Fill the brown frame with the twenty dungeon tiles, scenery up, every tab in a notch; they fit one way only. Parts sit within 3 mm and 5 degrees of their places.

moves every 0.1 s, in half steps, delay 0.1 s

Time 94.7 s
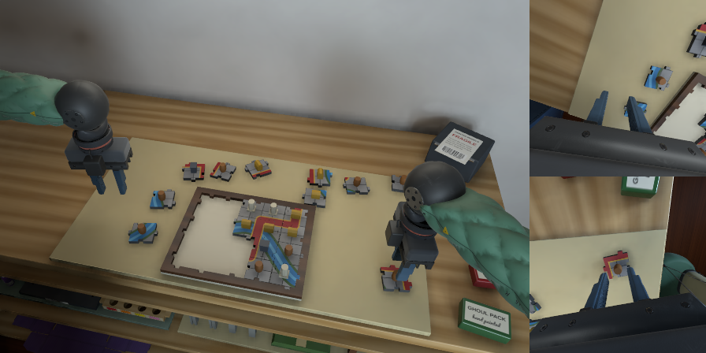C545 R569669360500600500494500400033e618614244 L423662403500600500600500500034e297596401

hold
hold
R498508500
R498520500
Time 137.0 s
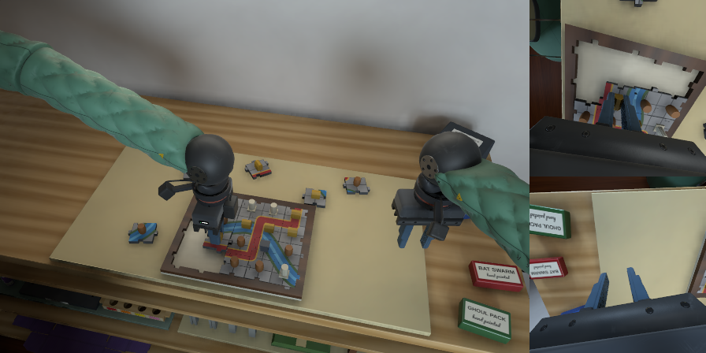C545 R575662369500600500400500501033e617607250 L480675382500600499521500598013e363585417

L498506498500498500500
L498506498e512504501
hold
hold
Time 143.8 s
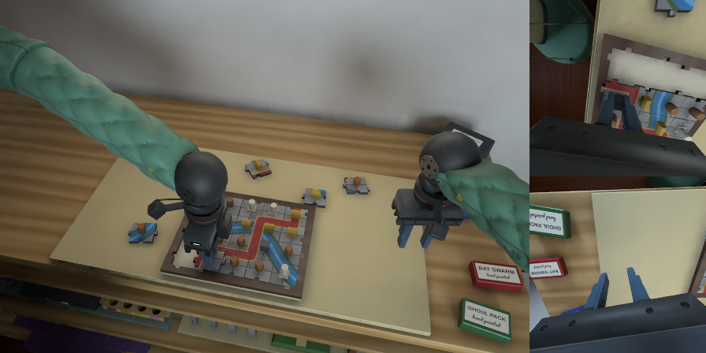C545 R575662369500600500400500501033e617607250 L477673369500600500521500598015e366581415

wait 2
L498500500500498498500
L496504499
L496502499500498500500
L496500499500498500500
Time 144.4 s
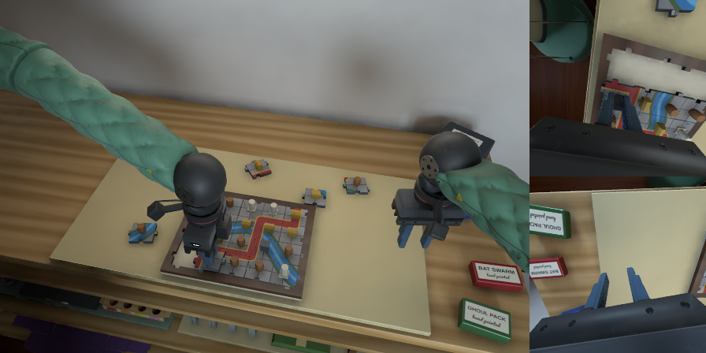C545 R575662369500600500400500501033e617607250 L477674369500600500520500598015e366581416

L497500497500500500500
L499500496500504500500
L500500498500500500500
L500502500500496500500
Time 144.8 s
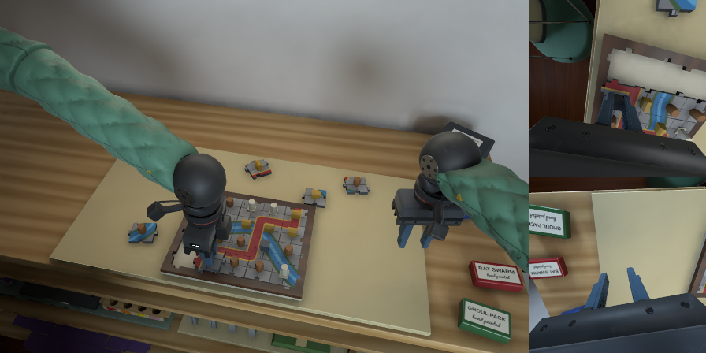C545 R575662369500600500400500501033e617607250 L477674369501600500521500598015e366581416

L498500500500500500500
L498498500500504500500
L498500500500502500500
L497504497500498500500
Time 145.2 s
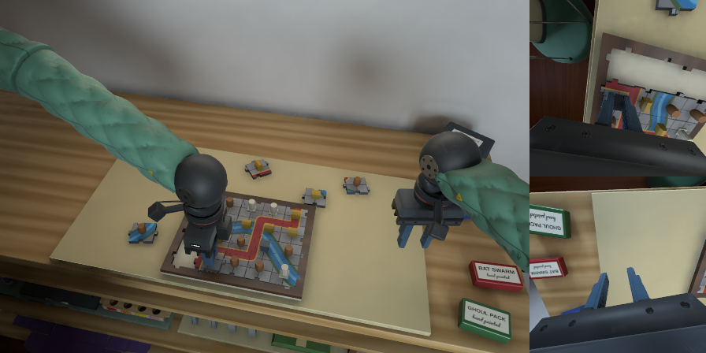C545 R575662369500600500400500501033e617607250 L477675369500600500521500598015e366582416

L497506497
L497506497
hold
hold
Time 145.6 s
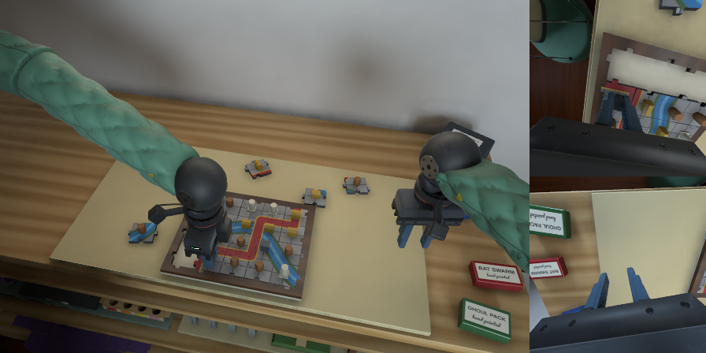C545 R575662369500600500400500501033e617607250 L477676369500600500520500598015e367583416

hold
hold
L498500500500500500510
L498500500500500500509
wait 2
L498492498500500500510
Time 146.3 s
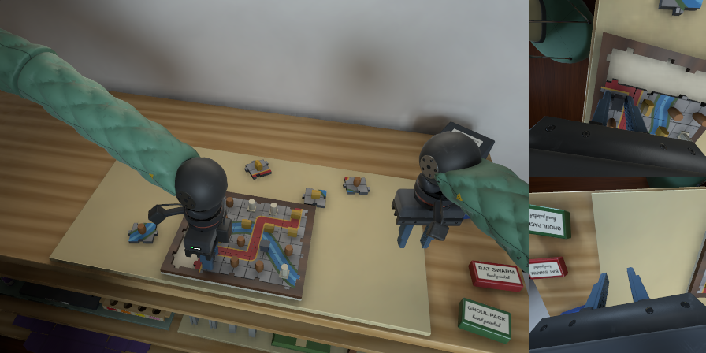C545 R575662369500600500400500501033e617607250 L477676369500600500520500598024e367583416

L498478498
L498462498e499482494
L498448500500502498500
L512450511500512498500
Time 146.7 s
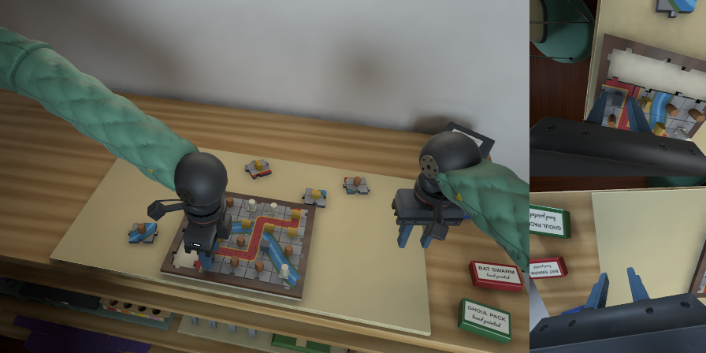C545 R575662370500600500400500501033e617607250 L477672369500600500520500598034e366580415

L533472528500528500500
L561490549500548500500
L587498569500566500500
L601498580502578500500e580546510
